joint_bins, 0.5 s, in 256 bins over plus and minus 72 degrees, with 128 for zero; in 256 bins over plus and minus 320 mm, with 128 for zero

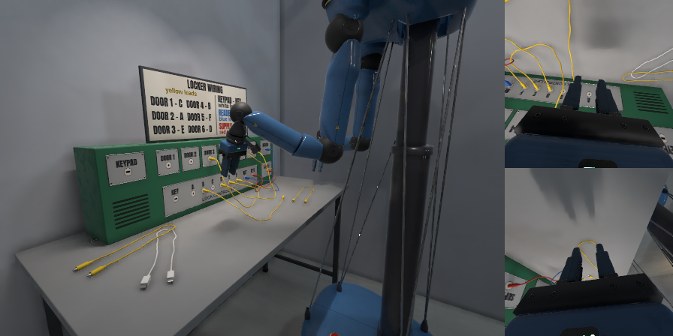R joints 37 -3 104 20 -114 -119, 354 -330 901, 1 39 -92, -100 3 0, 29. L joints 36 0 120 17 -104 -37, 429 392 1000, 37 -9 -92, 14 99 -4, 29. Torso joints 780. Base. Camera -136 1027 1157, 57 -80 -17, -81 -58 -2

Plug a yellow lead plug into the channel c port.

128 128 128 128 128 128 77 160 118 131 142 132 97 79 128 128 128 128
